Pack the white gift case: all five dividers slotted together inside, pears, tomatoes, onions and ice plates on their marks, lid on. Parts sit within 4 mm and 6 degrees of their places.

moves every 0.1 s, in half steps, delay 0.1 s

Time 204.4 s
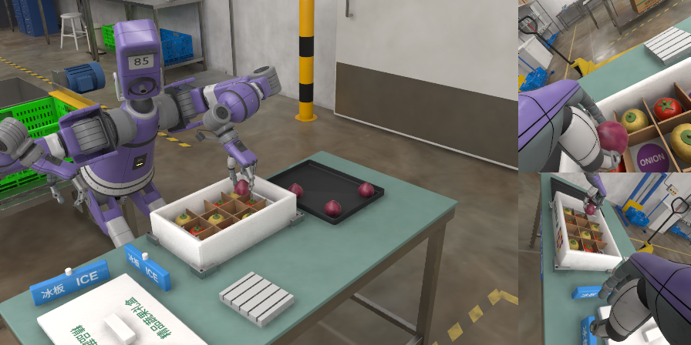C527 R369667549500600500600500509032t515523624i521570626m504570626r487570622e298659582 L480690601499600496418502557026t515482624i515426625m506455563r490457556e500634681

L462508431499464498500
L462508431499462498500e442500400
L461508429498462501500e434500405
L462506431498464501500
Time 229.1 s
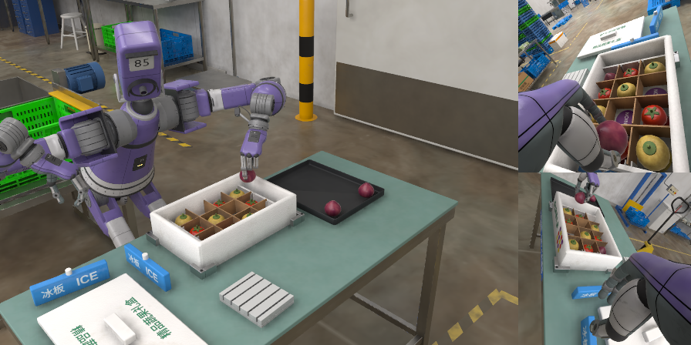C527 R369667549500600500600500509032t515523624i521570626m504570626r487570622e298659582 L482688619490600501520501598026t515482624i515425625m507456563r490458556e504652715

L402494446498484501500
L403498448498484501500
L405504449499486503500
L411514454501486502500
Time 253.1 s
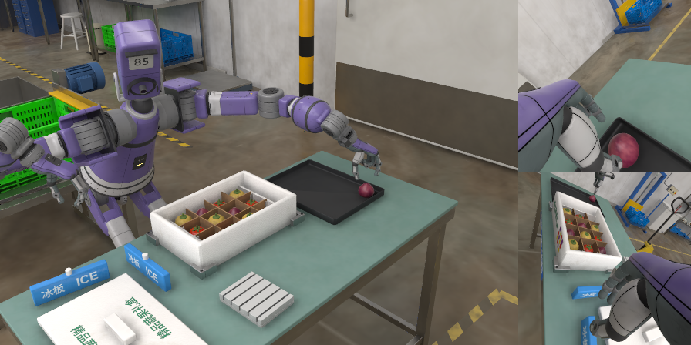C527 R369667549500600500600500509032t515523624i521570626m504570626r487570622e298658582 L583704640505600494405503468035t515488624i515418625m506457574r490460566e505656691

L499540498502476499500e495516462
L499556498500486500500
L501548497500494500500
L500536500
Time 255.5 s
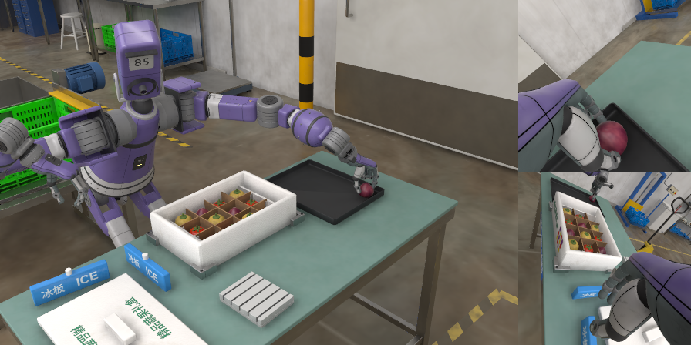C527 R369667549500600501600500509032t515523624i521570626m504570626r487570622e298659582 L583716639506600496412503453028t515482624i515423625m506457565r490458558e504660682

L492452496
L485432493500502500500
L467422484500504500500
L444430475500508500500
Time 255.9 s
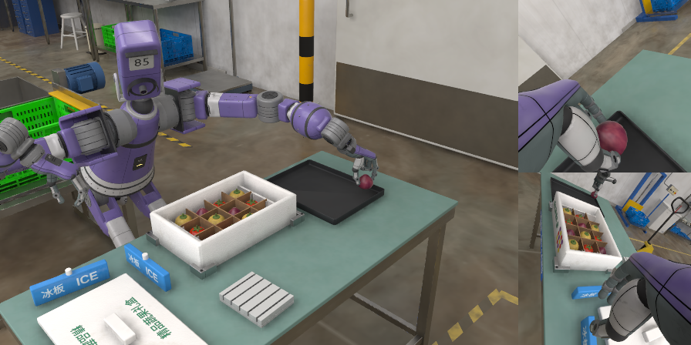C527 R369667549500600501600500509032t515523624i521570626m504570626r487570622e298659582 L582706638506600495411503454028t515482624i515423625m506456564r490458556e504656685

L424444466500512500500e502466535
L414464461499512503500e502474523
L406480457499514503500e502484516
L405488456501514502500e499492509
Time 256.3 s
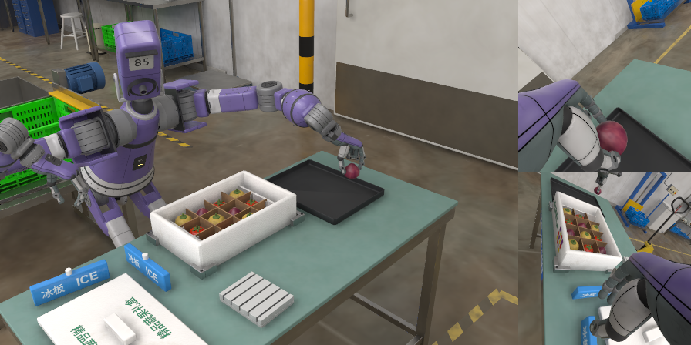C527 R369667549500600501600500509032t515523624i521570626m504570626r487570622e298659582 L567693631506600495408503461028t515482624i515423625m506456564r490458556e505649691

L403490454501514502500e497490499
L402492453499514503500e498490488
L403492454499514503500e498492482
L403492456501514502500e496492478
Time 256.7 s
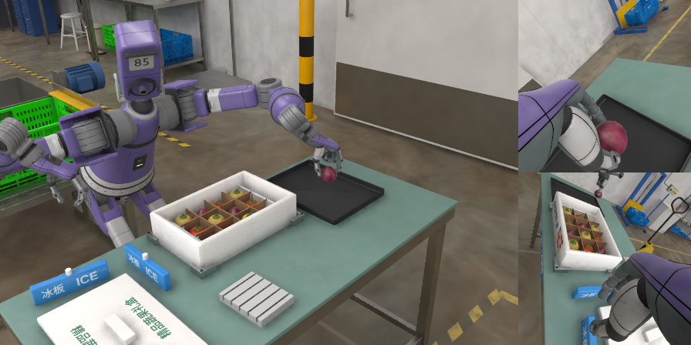C527 R369667549500600501600500509032t515523624i521570626m504570626r487570622e298659582 L549691623505600494405503469028t515482624i515423625m506456564r490458556e505647692

L403492454501514502500e495492474
L405490454499514503500e493492464
L405490454501514502500e491488463
L405490456500514500500e489488457
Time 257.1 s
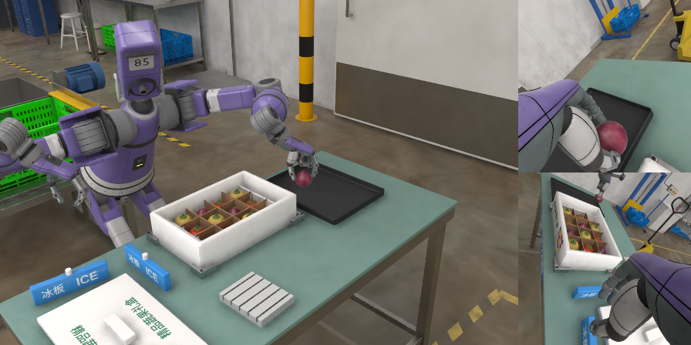C527 R369667549500600501600500509032t515523624i521570626m504570626r487570622e298659582 L526689612504600493402503481028t515482624i515423625m506456564r490458556e504645686

L405496456500514500500e486484454
L410506458499514503500e481474454
L426522465501512502500
L451540477
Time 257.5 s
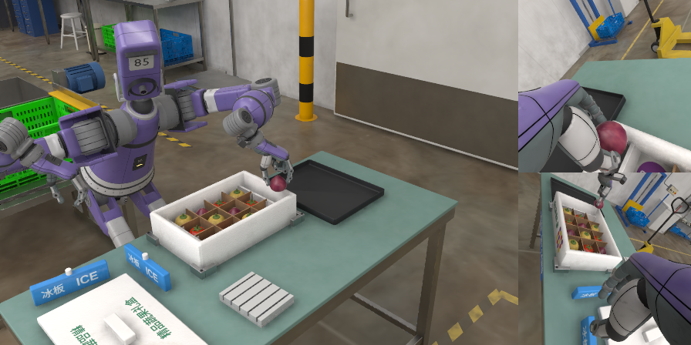C527 R369667549500600500600500509032t515523624i521570626m504570626r487570622e298659582 L505688602503600492400503491028t515482624i515423625m506456564r490458556e500641676

L474548488500504500500
L490542497
L498526501
L500512500
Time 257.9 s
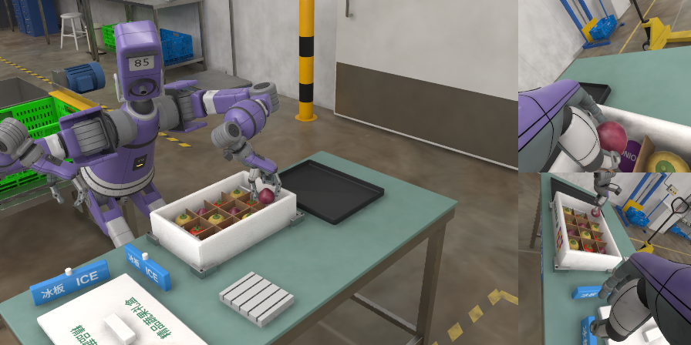C527 R369667549500600501600500509032t515523624i521570626m504570626r487570622e298659582 L498697599503600493400503495028t515482624i515423625m506456564r490458556e500645671

hold
hold
L498514501
L497528499
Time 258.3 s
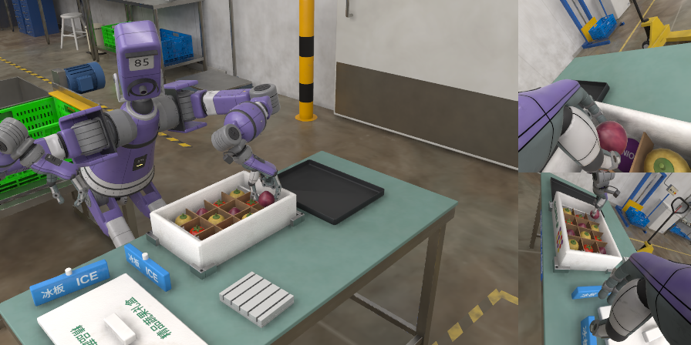C527 R369667549500600500600500509032t515523624i521570626m504570626r487570622e298659582 L498699599503600493400503495028t515482624i515423625m506456564r490458556e500646671

L497540499e501514496
L500542500t502488498m500499499r499499500e501516497
L500536500e502516499
L500532500e502516499
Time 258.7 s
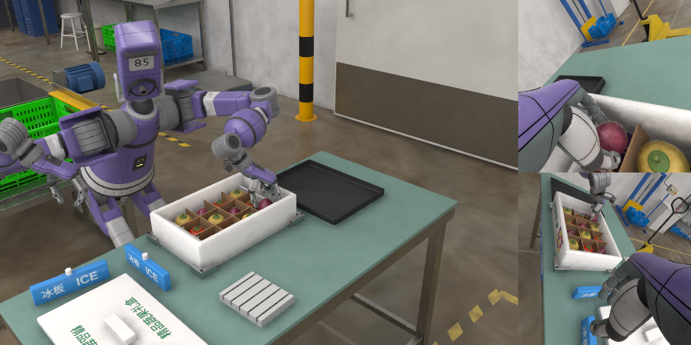C527 R369667549500600501600500509032t515523624i521570626m504570626r487570622e298659582 L498705599503600493400503495028t515482624i515423625m506456563r490457556e500649670

L500524500e499508496
L500520500e499506496
L498514501e499506496
Le503510501
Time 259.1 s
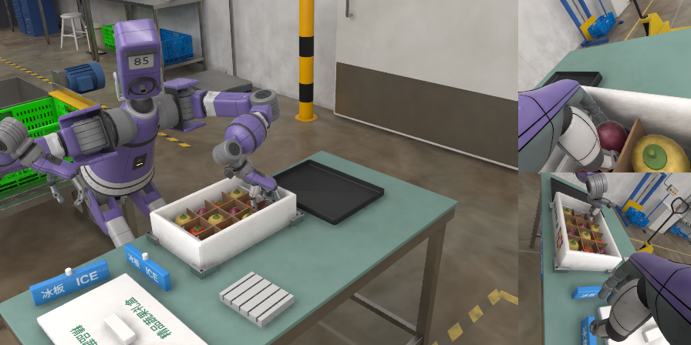C527 R369667549500600500600500509032t515523624i521570626m504570626r487570622e298658582 L498711599503600492400503495028t515481624i515423625m506455563r489457556e500651670

hold
hold
hold
hold
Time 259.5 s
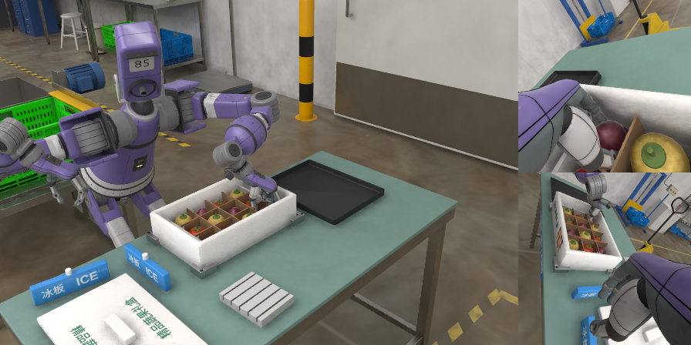C527 R369667549500600500600500509032t515523624i521570626m504570626r487570622e298659581 L498712599503600492400503495027t515481624i515423625m506455563r489457556e500652670

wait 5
Lt501494499i500507499
L498502501t500499500i500501500
Lt500501500i500499500
L498500501t500502500i500498500
L498494501t500503500
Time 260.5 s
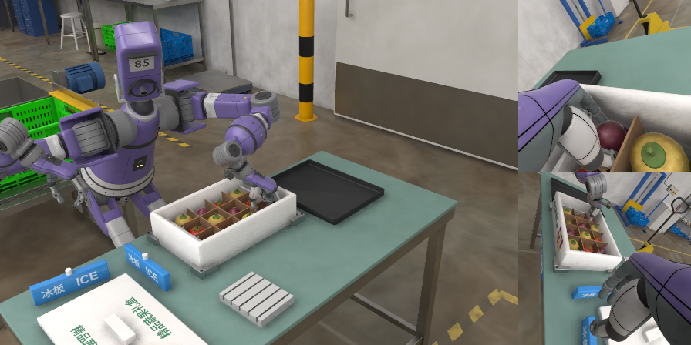C527 R369667549500600501600500509032t515523624i521570626m504570626r487570622e298659582 L498712599503600492400502495028t515481625i515422626m506455563r489457556e500652670

L500484500
L500466500
L498450501t500503499i500498499
L498450501t500503499
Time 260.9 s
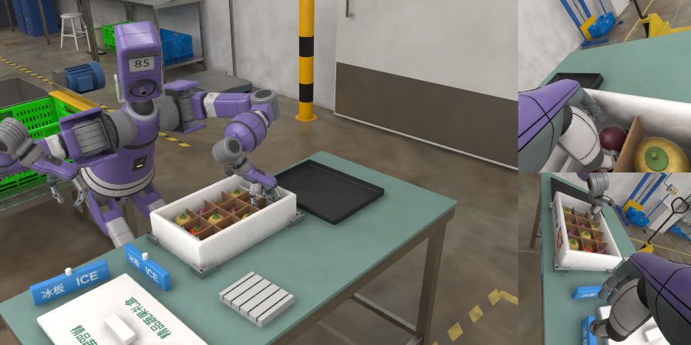C527 R369667549500600501600500509032t515523624i521570626m504570626r487570622e298659582 L498709599503600492400502495029t515482625i515421626m506455563r489457556e500651670

L500460500t500502500i500501500m500501505r500502504e499474503
L502474499m500501506r500501505
Lm500500506r501501505
Lm500500506r501501505
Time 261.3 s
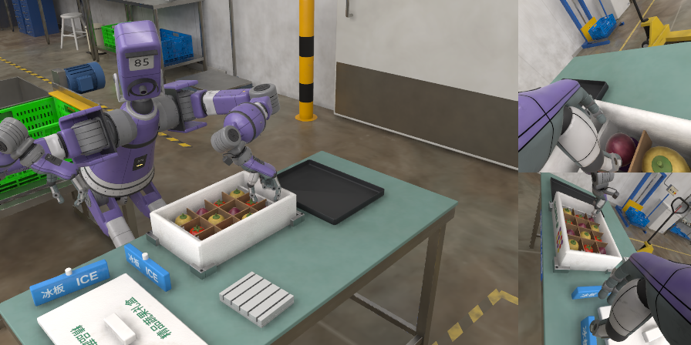C527 R369667549500600501600500509032t515523624i521570626m504570626r487570622e298659582 L498700599503600492400503495032t515485624i515421625m506456568r489458560e500646671

Lm500501505r500501504
Ri500501500 Lt500499500m500501504r500501504
Rt500497501i499506501m500496498
Rt500486502i498517502m501483486r501488493
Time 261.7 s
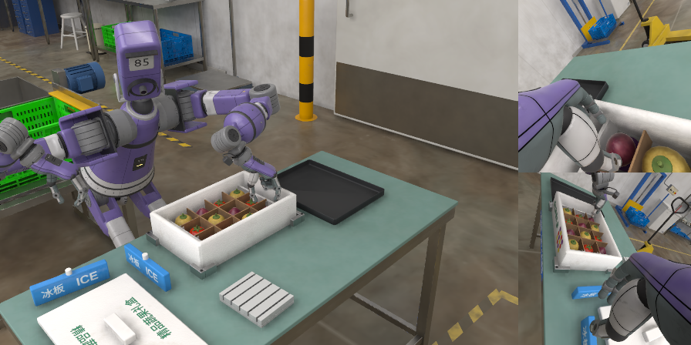C527 R369667549500600501600500509033t515523625i521571626m504570625r487570622e298659582 L498700599503600492400503495031t515485624i515421625m506457574r490459565e500646671

Rt500474501i496527500m501476470r502473476
Rt500471498i495527497m502480457r503471456
Rt500480496i496517496r501484459
Rt500490497r501497472
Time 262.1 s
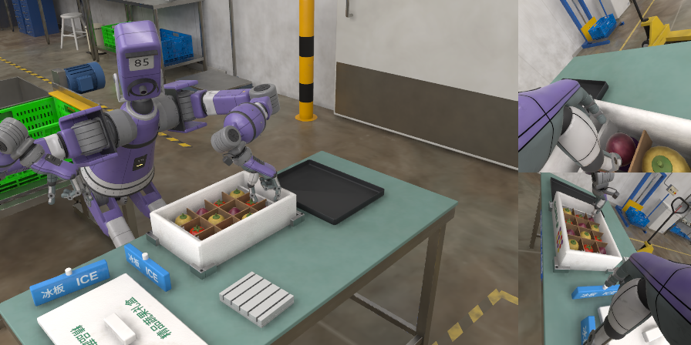C527 R369667549500600500600500509059t515498626i517598626m505545593r489542595e298659582 L498700599503600493400503495031t515485624i515421625m506457574r490460566e500646671

Rm500500494r501500490
Rm500500496r500501495
R499504498500498500500t500506501i500497501 L501498502
R499520485500492500500t500512501i500492501m500500499 L505482509500502500500
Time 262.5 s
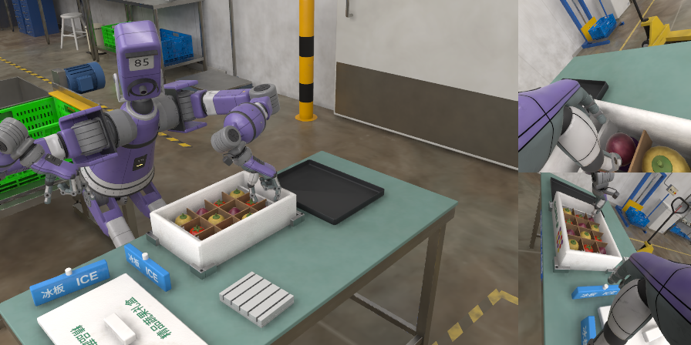C527 R369667549500600500600500509071t515488623i515605624m506543576r490539568e298659582 L498700599503600493400503495031t515485624i515421625m506457574r490460566e500646671

R497538469500482500500t500516501i500489501 L511464519503504501500
R496558455500472500500t500513500i500488500 L522460543503506501500
R495572444500466500500t500513500i500487500 L535462566503510501500
R495576440498464501500t500514500i500487500 L541462579503512501500e518486596
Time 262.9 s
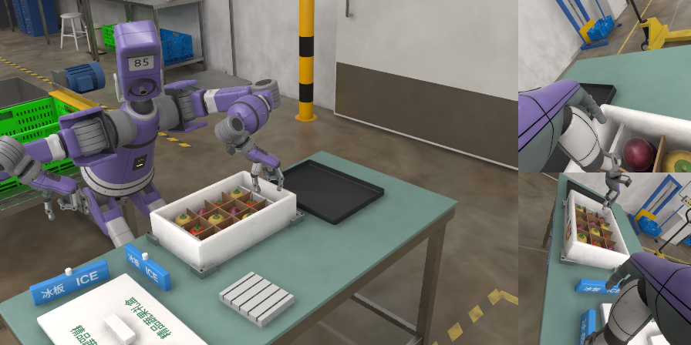C527 R368677541500600501597499525046t515506624i515591625m506543575r490540566e299658580 L501693606502600494400502499031t515485624i515421625m506457574r490460566e501644677

R493574441498464501500t500514500i500487500 L542462581503514501500e512486604
R494568447498468501500t500511500i500488500 L544462582503514501500e505494602
R495556457498474501500t500509500i500488500 L544462582504512501500e500502600
R497542467498478501500t500508500i500489500 L543462584504512501500e493504598
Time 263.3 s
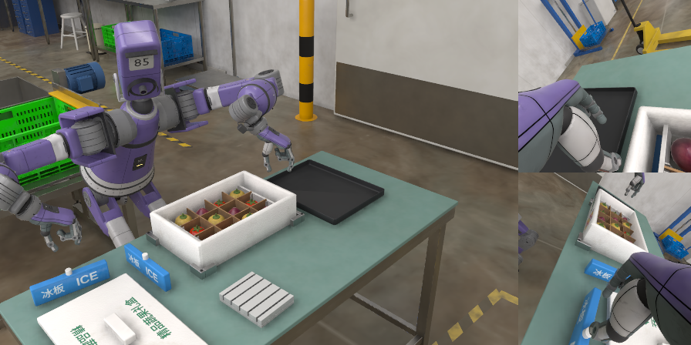C527 R367692529500600501588499548022t515522624i515574625m506543575r490540566e306657573 L511685624501600495400502509031t515485624i515421625m506457574r490460566e504641699

R498528477498486501500t500501499i500496499m500500499 L543460582503514501500e486504597
R500516487498492501500t500499500i499499500m500501500 L544460582503514501500
Rt500499500i499500500 L542462581504512501500
Rt501506499i501494499m500500499r500500499 L541462579504512501500
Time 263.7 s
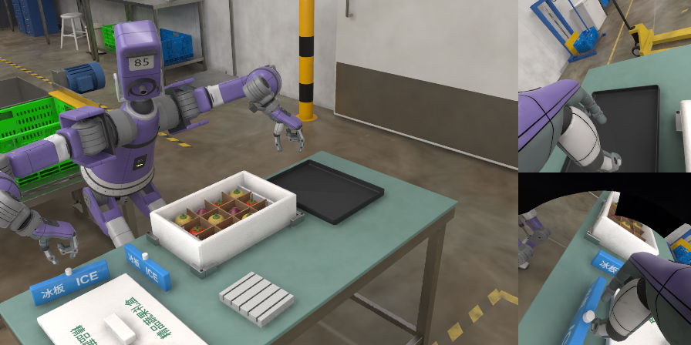C527 R367697525500600500582500557016t515525624i515568625m506544574r490540566e311657569 L520676642500600497402501519031t515485624i515421625m506457574r490460566e501643720

Rt500501500i500498500m500499500r501500500 L540464575503512501500
Rt500501500i500499500m500500501 L534470564503510501500
Rt500505499i500495499m500500499r500500499 L528476554503508501500
R500500500t500499500i500499500m500501500r499500500 L521482539503506501500
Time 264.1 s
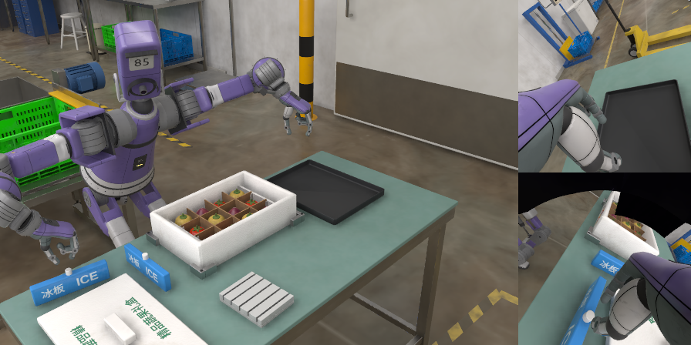C527 R367697525500600500583500556012t515527624i515565625m506543574r491540566e311657569 L527670656499600498404500526031t515485624i515421625m506457574r490460566e496647734

Rt500504499i500495499m500500499r500500499 L516486526502504499500
Rt500498501i500503501m500500501r500500501 L509494514
Rt500501500i500499500r500501500 L502498506
Rt500498501i500504501r500500501
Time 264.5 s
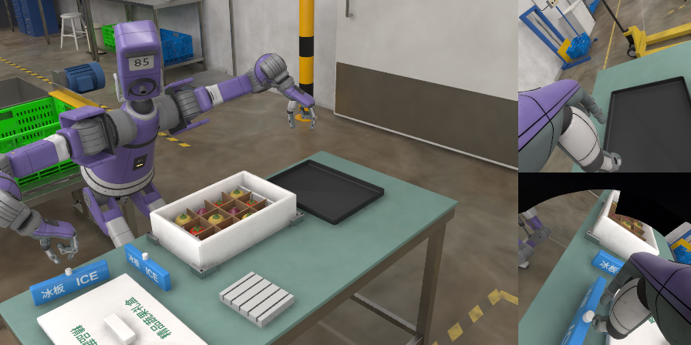C527 R367697525500600500583500556009t515529624i516563625m506543574r490540566e311657569 L531667662499600500405499530031t515485624i515421625m506457574r490460566e495649738

hold
R500502500
R501514502500502500500
R501528504i499500500
R501536504
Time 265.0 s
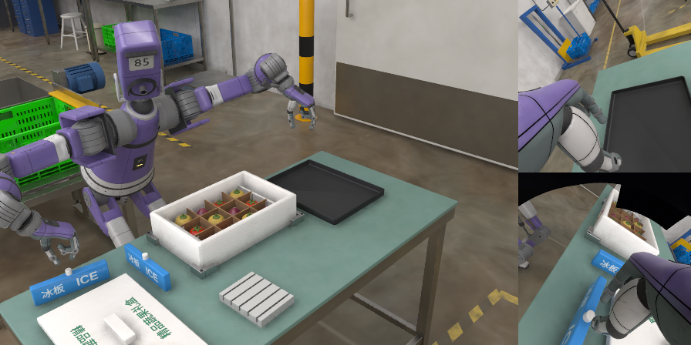C527 R367698525500600500583500556012t515528624i516565625m506544574r490540566e311657570 L530667662499600500404499529031t515485624i515421625m506457574r490460566e494649738

R501538502
R500530500
R500522500
hold
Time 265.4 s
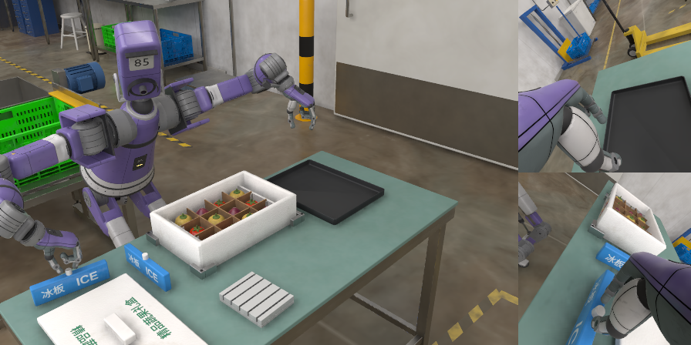C527 R367706526500600500583500556012t515528624i515565625m506544574r490540566e310658570 L530667662499600500404499529031t515485624i515421625m506457574r490460566e494649738

R500504500
hold
R500500500
Rt500503500i500497500
Rt500505500i501495500
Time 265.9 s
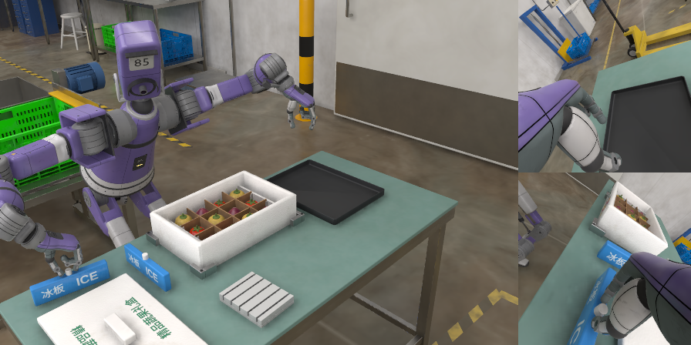C527 R367707526500600500583500556012t515528624i515565625m506544574r490540566e310658570 L530667662499600500404499529031t515485624i515421625m506457574r490460566e494649738

Rt500505500i501494500
Rt500505500i501494500
Rt500499500i501494500
Rt500504499i500495499r500500499
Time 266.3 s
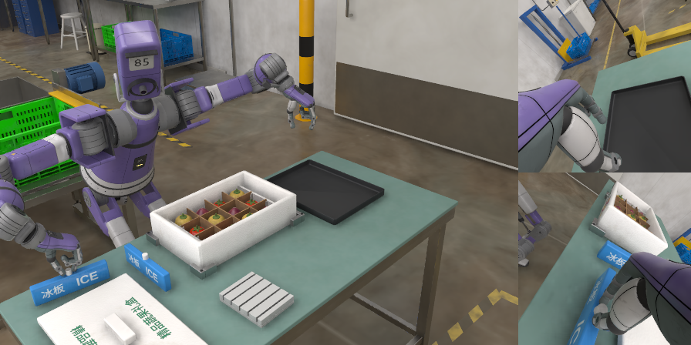C527 R367707526500600500583500556005t515532625i516560626m506543574r490540566e310658570 L530667662499600500404499529031t515485624i515421625m506457574r490460566e495649738

Rt501510497i501490496m500500497r500500497
Rt501517494i502486494
Rt502517494m500500497r500500497
Rt502517495i503485495m500500497r500500497
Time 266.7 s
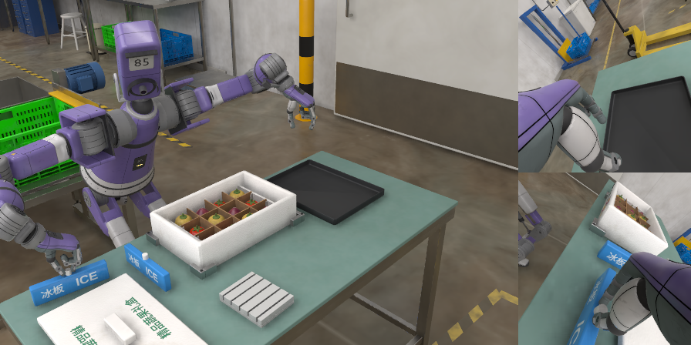C527 R367707526500600500583500556003t515533624i516558625m506544572r490540564e310658570 L530667662499600500404499529031t515485624i515421625m506457574r490460566e495649738

R500496500m500500497r500500497
R500474500m500500497r500500497
R503448501t501516495i502484494m500500497r500501497
R506422504500504500500 L500500500
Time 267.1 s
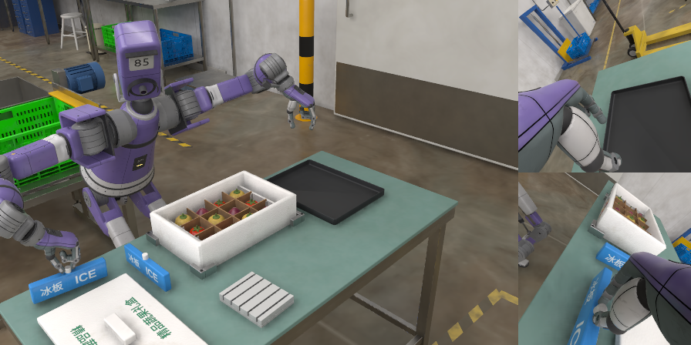C527 R367704526500600500583500556003t515534624i517559626m507544568r490540560e310658570 L530667662499600500404499529031t515485624i515421625m506457574r490460566e494649738

R513408508500508500500m500500497r500501498
R535422519500520500500
R556450531502530499500m500500497r500501498
R564472536502536499500
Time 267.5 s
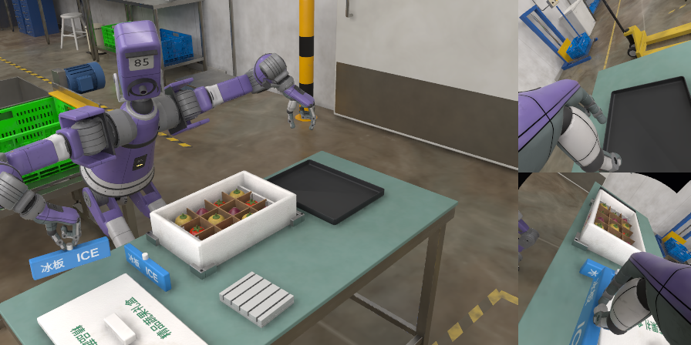C527 R372687529500600500589500547003t515534624i517559626m507544565r490541557e310656570 L530667662499600500404499529031t515485624i515421625m506457574r490460566e495649738

R567482538499538498500
R565488538499538498500t503515495m500501499r500501499
R567488539502538499500
R567488538502538499500
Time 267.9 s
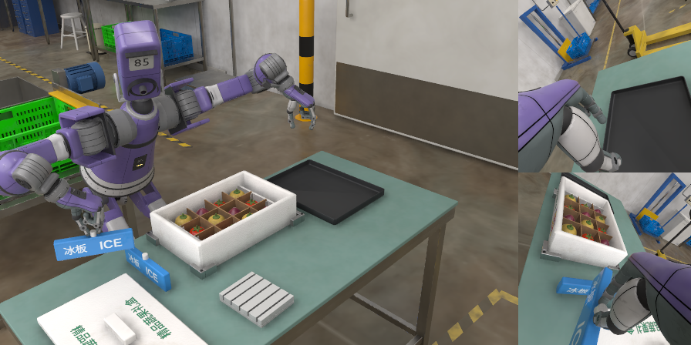C527 R387684537500600500598500520003t515534624i517559626m507545563r490543556e308656572 L530667662499600500404499529031t515485624i515421625m506457574r490460566e495649738

R564488536499538498500
R567488538499538498500
R567486538500538500500e522486484 Le498500501
R565488538502538499500e529484481
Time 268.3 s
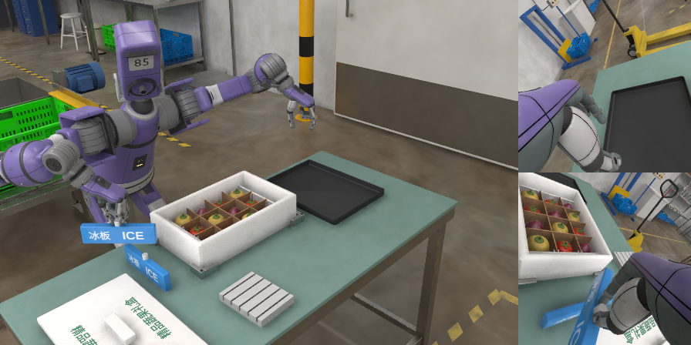C527 R401681545500600500600500492003t515534624i517559626m507545563r490543555e310655570 L530667662499600500404499529031t515485624i515421625m506457574r490460566e495649738

R564486536501538497500e537480478
R564488536500538500500
R567486538500538500500
R567488538500538500500
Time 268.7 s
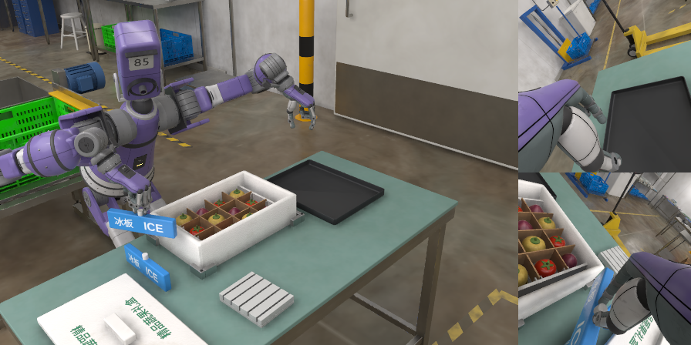C527 R413679552500600500595500468003t515534624i517559626m507545563r490543555e319651565 L530667662499600500404499529031t515485624i515421625m506457574r490460566e495649738

R565488538499540498500
R562488537501538497500
R562488537502536499500e587460481
R553490530500530500500e579464488
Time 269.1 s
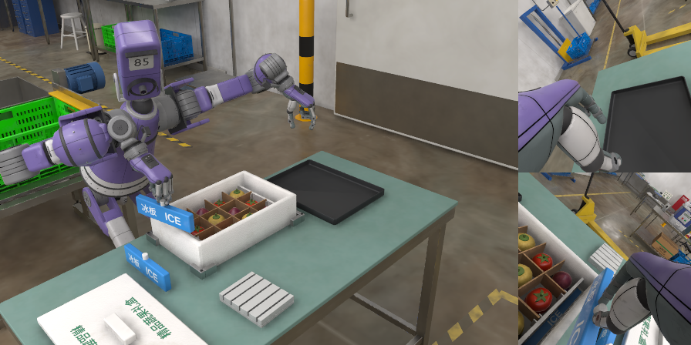C527 R428677560500600500582500442003t516534624i517559626m507545563r490543555e335645558 L530667662499600500404499529031t515485624i515421625m506457574r490460566e495649738

R545494524500526500500e570472494
R527510516500516500500e541488496
R511520507500506500500
R501518502
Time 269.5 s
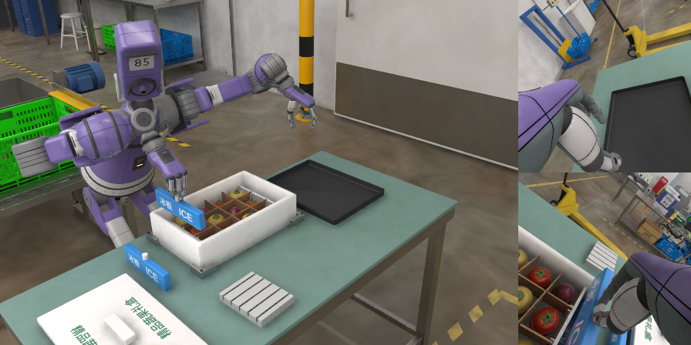C527 R437677566500600500570500428003t516534624i517559626m507545563r490543555e349639557 L531667662499600500404499529031t515485624i515421625m506457574r490460566e495649738

R500506500
hold
hold
R501502502499504496500
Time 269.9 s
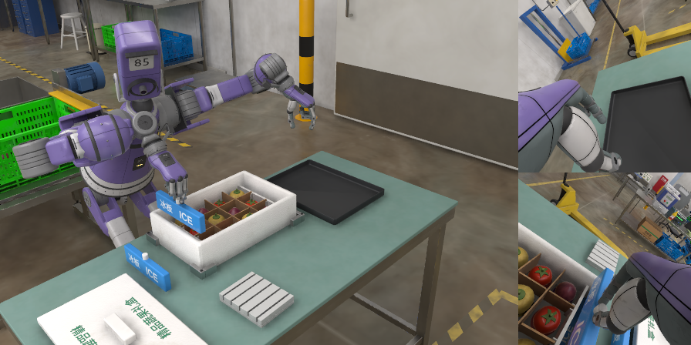C527 R437679566500600500569500428003t516534624i517559626m507545563r490543555e350640557 L530667662499600500404499529031t515485624i515421625m506457574r490460566e495649738

R501506502497508492500
R501508502498508494500
R501508502499504496500
R502518499499502498500
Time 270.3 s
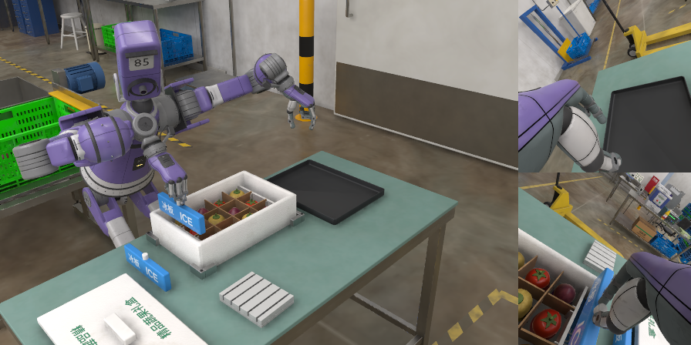C527 R438680566503600499566497425003t516534624i517559626m507545563r490543555e350641556 L530667662499600500404499529031t515485624i515421625m506457574r490460566e495649738

R499528498
R497532497
R494528496
R494524496
